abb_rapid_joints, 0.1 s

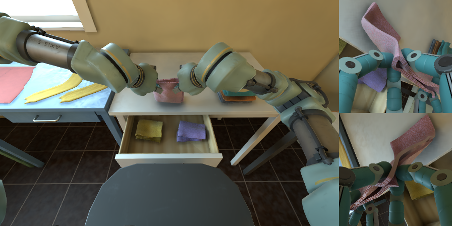R joints 79 26 -62 131 94 -128 -62, 514 -43 988, 70 24 -67, -65 -17 -74, 3, tips 0 -13 145, 6 5 143, -5 5 142. L joints 114 32 -106 132 78 -83 -61, 514 55 987, 70 -24 -67, 65 -17 74, 3, tips 0 13 145, 5 -6 143, -6 -6 143. Torso joints 262. Base. Head 0 49. Camera 104 0 1294, 66 0 -75, 0 -100 0
T_ROB_R: MoveAbsJ [78.6,25.8,-62.1,130.8,94.0,-128.2,-62.4], vmax, fine, tool0;
T_ROB_R: g_MoveTo 3.2;
T_ROB_R: Set_thumb [0.0,-13.4,144.6];
T_ROB_R: Set_index [6.2,5.3,142.6];
T_ROB_R: Set_middle [-5.1,5.1,141.9];
T_ROB_L: MoveAbsJ [114.2,31.7,-105.5,131.8,77.6,-82.8,-60.6], vmax, fine, tool0;
T_ROB_L: g_MoveTo 3.3;
T_ROB_L: Set_thumb [0.0,13.1,145.5];
T_ROB_L: Set_index [5.1,-5.6,142.8];
T_ROB_L: Set_middle [-6.0,-5.8,143.3];
Set_torso [261.8];
Set_base [0.0,0.0,0.0];
Set_head [0.1,48.7];

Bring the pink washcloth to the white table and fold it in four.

T_ROB_R: MoveAbsJ [84.9,26.2,-63.2,130.1,102.3,-128.3,-58.3], vmax, fine, tool0;
T_ROB_R: g_MoveTo 0.0;
T_ROB_R: Set_thumb [0.0,-4.8,140.5];
T_ROB_R: Set_index [-1.7,-1.1,137.2];
T_ROB_R: Set_middle [0.2,-0.4,138.0];
T_ROB_L: MoveAbsJ [118.5,32.0,-104.2,131.0,85.8,-80.9,-63.8], vmax, fine, tool0;
T_ROB_L: g_MoveTo 0.0;
T_ROB_L: Set_thumb [0.0,2.4,140.3];
T_ROB_L: Set_index [-2.9,1.5,137.3];
T_ROB_L: Set_middle [3.0,1.4,137.0];
Set_base [0.0,-0.1,0.0];
Set_head [-0.1,48.7];
